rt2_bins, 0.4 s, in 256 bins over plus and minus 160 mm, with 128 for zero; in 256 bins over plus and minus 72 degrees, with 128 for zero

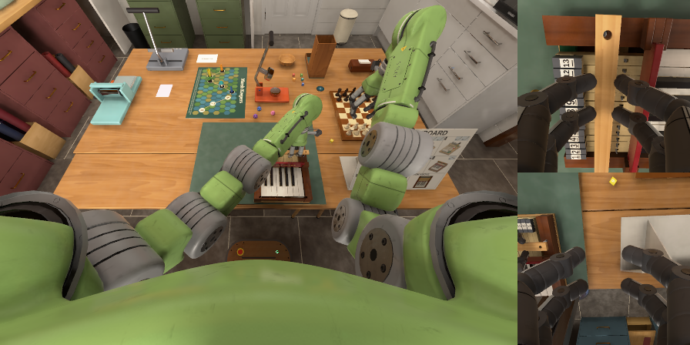R 581 -378 1102, 0 0 -100, 0 -100 0, 34, tips 18 -25 147, 18 25 147, -18 25 147, -18 -25 147. L 542 -159 907, -1 1 -100, -100 0 1, 16, tips 18 17 147, 18 -15 146, -18 -15 147, -18 17 147. Base. Head 0 63. Camera 99 -4 1568, 45 0 -89, 0 -100 0

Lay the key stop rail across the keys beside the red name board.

0 128 128 128 128 128 128 186 128 128 128 128 128 128 128 128 128 128 128 128 128 128 127 128 128 128 253 128 128 128 128 128 128 128 128 128 128 128 128 128 128 128 128 128
